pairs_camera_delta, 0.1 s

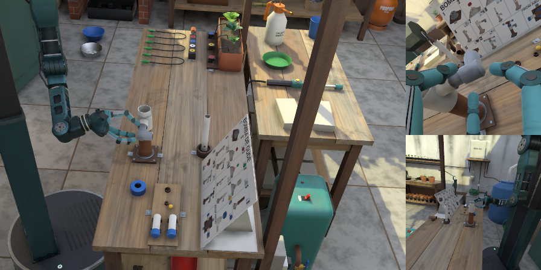R -253 -9 1598, 92 29 27, -35 92 19, 54, tips 0 -35 153, 30 18 153, -31 18 153. Base. Camera 1253, 7 -76 -65

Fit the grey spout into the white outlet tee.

position x=+17 y=+4 z=+4 rotation rx=+0.0 ry=-0.1 rz=+0.0 grip=+1 index index_x=+0 index_y=+0 index_z=+0 middle middle_x=+0 middle_y=+0 middle_z=+0 | base forward=+0 left=+0 turn_left=+0.0
